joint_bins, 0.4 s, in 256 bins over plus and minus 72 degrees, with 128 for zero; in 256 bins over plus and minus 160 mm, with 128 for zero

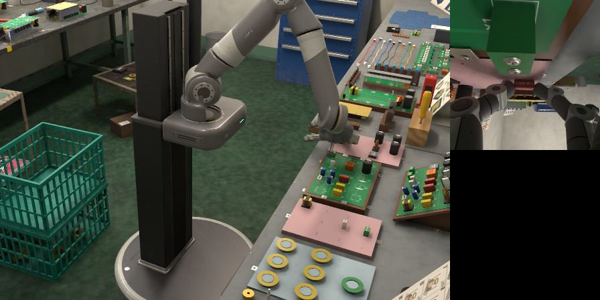R joints -29 34 -29 124 59 79 98, 489 241 37, -2 76 -65, -100 -2 2, 26, tips 0 -27 177, 30 114 165, 0 22 178, -30 107 171. Torso joints 655. Base. Camera 777 -1396 881, -36 79 -49, 90 43 3

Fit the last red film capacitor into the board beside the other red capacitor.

128 126 127 128 127 128 130 19 128 128 128 128 128 128 128 128 128 128 128 128 128 128 128 128
